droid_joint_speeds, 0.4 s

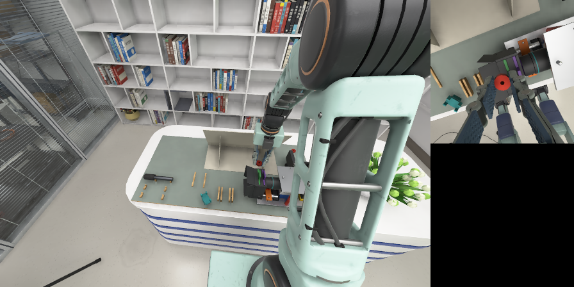R joints -13 21 -15 117 8 43 -2, 451 1 236, 1 0 -100, -8 -100 0, 24. Torso joints 384. Base. Camera 0 144 787, 69 7 -72, 11 -99 0

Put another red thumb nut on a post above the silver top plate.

[0.45, -0.17, -0.08, 0.26, -0.01, -0.10, -0.65, 0.90, 0.000, 0.000, 0.000, 0.000]
